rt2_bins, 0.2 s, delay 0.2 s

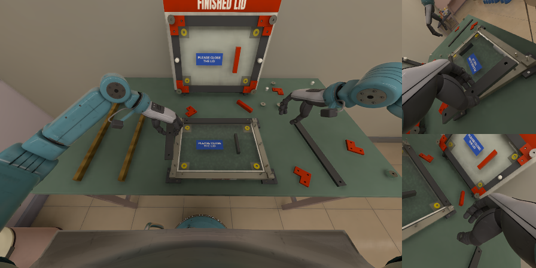R 493 -319 138, 1 0 -100, 95 31 1, 34, tips 15 22 125, 24 71 125, 6 71 125. L 459 120 86, 0 0 -100, -10 100 0, 25, tips 15 -27 124, 24 -68 125, 6 -68 125. Base. Head 0 55. Camera 160 0 501, 57 0 -82, 0 -100 0

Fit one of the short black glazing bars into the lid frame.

0 128 128 128 128 128 128 165 128 128 128 128 128 128 128 128 128 126 125 117 128 128 126 226 127 128 128 128 128 128 128 128 128 128 128 128 128 128
